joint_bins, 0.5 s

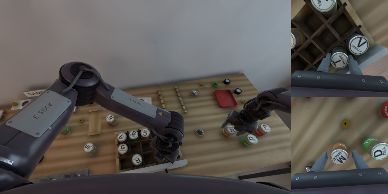R joints 83 73 -121 91 -52 -3 -37, 396 -447 66, 0 0 -100, -57 -82 0, 66. L joints 78 -7 -117 96 -66 -15 158, 271 -78 74, 0 0 -100, -57 -82 0, 45. Torso joints 867. Base. Head 0 55. Camera 127 -4 747, 57 0 -82, 0 -100 0

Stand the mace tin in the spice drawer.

128 128 128 128 127 128 128 80 128 128 128 128 128 128 128 127 128 128 128 128 128 128
